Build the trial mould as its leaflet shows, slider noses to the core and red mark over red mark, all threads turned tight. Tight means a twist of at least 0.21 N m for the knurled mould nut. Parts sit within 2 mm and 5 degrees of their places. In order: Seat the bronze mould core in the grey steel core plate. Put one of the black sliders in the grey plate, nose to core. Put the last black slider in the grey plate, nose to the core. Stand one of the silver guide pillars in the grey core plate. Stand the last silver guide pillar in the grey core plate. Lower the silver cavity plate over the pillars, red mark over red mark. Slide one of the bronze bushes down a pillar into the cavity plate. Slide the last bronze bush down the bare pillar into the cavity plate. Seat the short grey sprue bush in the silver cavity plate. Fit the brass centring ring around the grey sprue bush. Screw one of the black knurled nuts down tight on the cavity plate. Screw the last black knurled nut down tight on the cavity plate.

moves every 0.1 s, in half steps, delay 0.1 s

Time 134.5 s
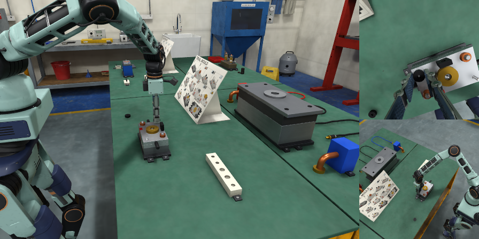C526 R472614490500600499512499401029e446498421

R498502501498614501500
R497502500498616501500
R497502500498614501500e487478525
R497502500498614504500
R497502500498616504500
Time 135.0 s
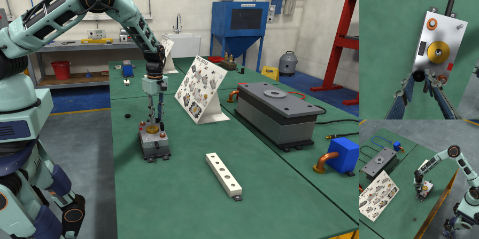C526 R473614490499600500421499438029e442491427

R497502500498616504500
R497504500498616504500
R497504500498616504500
R496504501500616506500e487484530
R494504500500614506500
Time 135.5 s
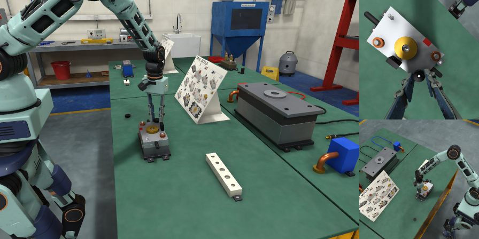C526 R473614490500600501410499543029e437484437

R494504500501616504500
R494504500500616503500
R496504501501616504500
R496504501501616504500e482492534
R496504501500616503500
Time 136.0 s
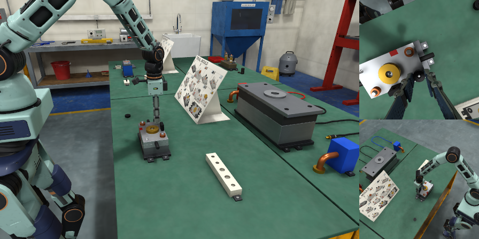C526 R473614489501600502496498600029e431479447

R494506502500614503500
R496506501500614503500
R496506501500614503500
R496506501500616503500e480500538
R496506501500618503500
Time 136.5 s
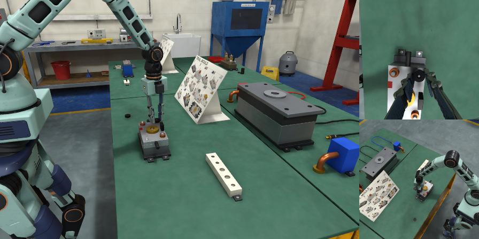C526 R473614489502600501587498550029e425477458

R496506501500618503500
R496506501497618503500
R497506500497614503500
R496508498500616503500
R495508497500614503500e467522569
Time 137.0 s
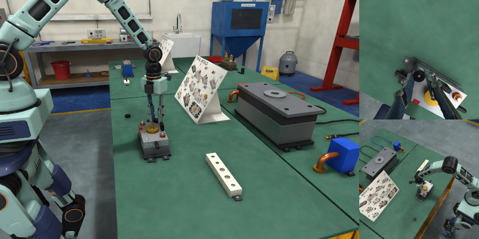C526 R473614490502600499583498445029e418477469

R497508497497610503500e454534590
R496508498496570501500e465530567
Re485516529
R497506497
hold
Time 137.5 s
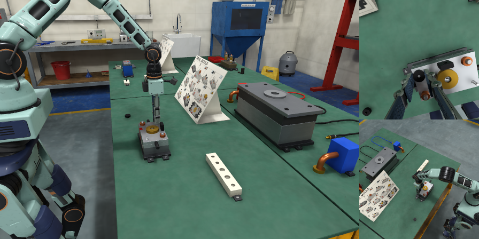C526 R473614490501600499524499403029e411482483

R500500500500500500500
hold
hold
hold
R499504498498486501510e498506507
R497506497498468501508e499508508
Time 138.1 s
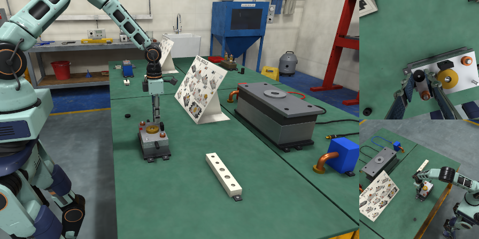C526 R473614490501600499525499403029e411482483

R497506497498436501500
R499504498500402500500
R500500500502386499500
R498498501502384499500
R501498502500384500500
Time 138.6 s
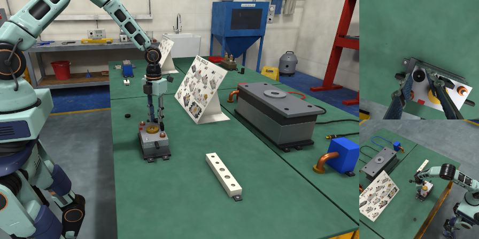C526 R472615490501600499586498449037e413480479

R501498502500384500500
R500500500502384499500
R500500500502386499500
R500498500502384499500
R501498502500386500500
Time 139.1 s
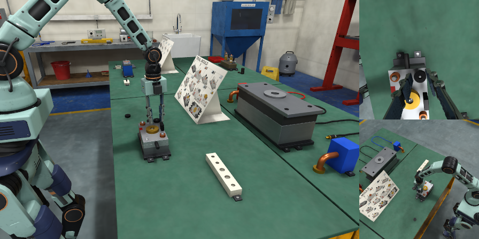C526 R472615490502600501584498553037e419477469

R500500500500386500500
R498500501502384499500
R500500500502386499500
R500500500500386500500
R500500500500386500500
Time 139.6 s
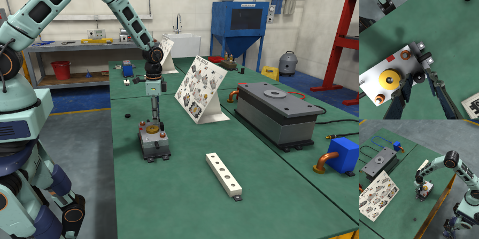C526 R472615490501600502491498600037e425477458

R500500500502386499500
R500498500502384499500e526510456
R500498500500384497500
R500500500499388498500
R498502501500386500500
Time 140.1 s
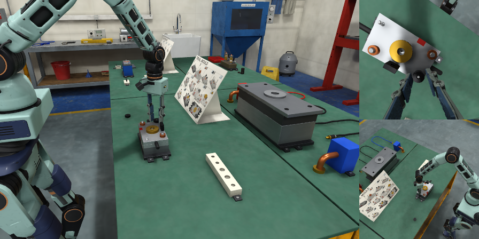C526 R472614490499600501407499538037e432479447

R500500500500384500500
R502500499502386499500
R501500502502386499500
R500500500500386497500
R500500500500384497500
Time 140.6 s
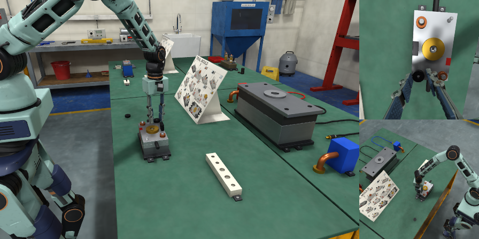C526 R472615490498600499424498435037e437484438

R499500498500384500500e520526465
R500500500500384500500
R500500500502386499500
R500500500500384497500
R500500500500394497500e517530464
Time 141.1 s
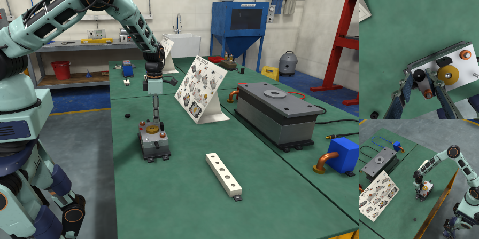C526 R472615490500600498512498401037e442490429

R500500500500432500500
R502500499500478500500
hold
hold
hold
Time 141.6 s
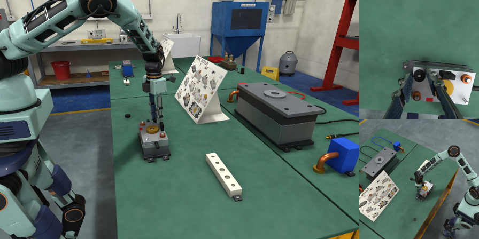C526 R472615490501600498559498420037e444494424

hold
hold
R499500498
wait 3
R500500500500502500463
R500500500500504500500
R500500500500512500500
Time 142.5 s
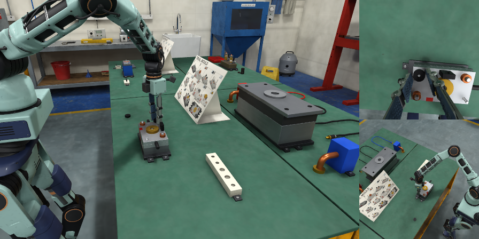C526 R472615489501600498559498419036e444494424

R500500500500526500500
R500500500500562500500
R500502500500596500500
R500502500500612500500e487478525
R500502500502614499500
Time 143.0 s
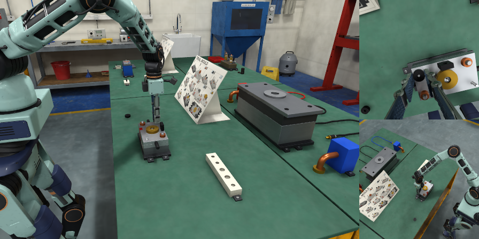C526 R472615490501600498517498401028e442491428

R499502498502616499500
R499502498500618500500
R500502497500616500500
R499502496500616500500
R499502496500616500500
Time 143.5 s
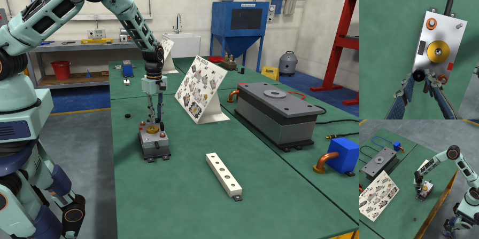C526 R472614490501600499421500439028e437485437

R497504497500616500500
R496504495499616498500e482486534
R496504495497616500500
R495504494498616501500
R493504495500616500500
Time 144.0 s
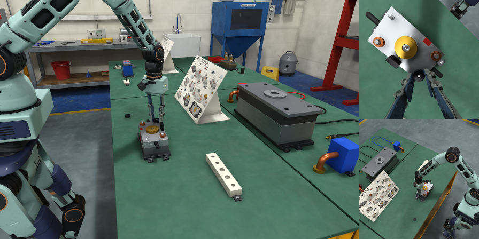C526 R473614490501600499405501532028e432480446

R493504495500616500500
R493504495498616501500
R492506497500616503500
R492506497498614501500
R493506498498616501500
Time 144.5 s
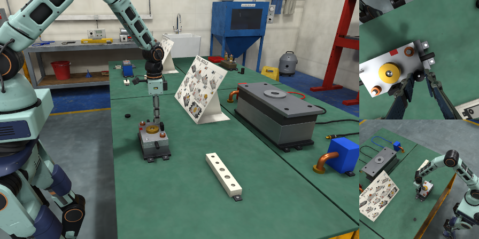C526 R473614490502600499496501600028e426478456

R493506498500614503500
R493506498498616501500
R493506498500614500500
R493506498500616500500
R494506500500616500500e483508536
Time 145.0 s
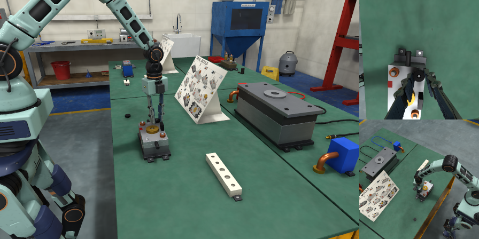C526 R473614490501600499587499550028e420477467

R494506500498616501500
R496506498500616500500
R496508498500614500500
R496508498500614500500
R495508497498618501500
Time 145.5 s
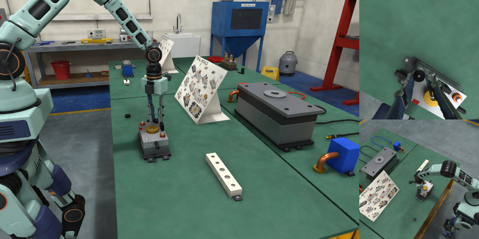C526 R473614490501600499584499446028e415479476

R496508495498606501500e469528556
R496508495497568500500e473526548
R497508497497524500500e487514525
hold
hold
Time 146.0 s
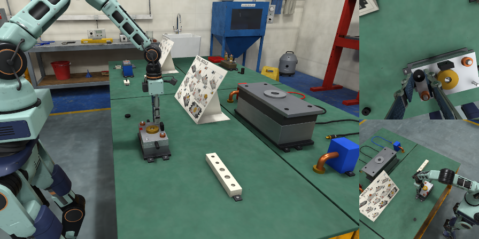C526 R473614490501600499525499403028e409483486

R500500500500500500500
hold
hold
hold
R499504498498486501510
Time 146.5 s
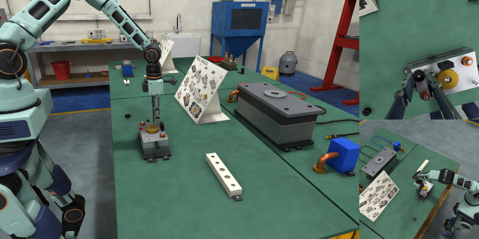C526 R473614490501600499524499403028e409483486

R499506496498468501509
R497506497498434501500
R499502498500402500500
R500500500500386500500
R500500500500386500500
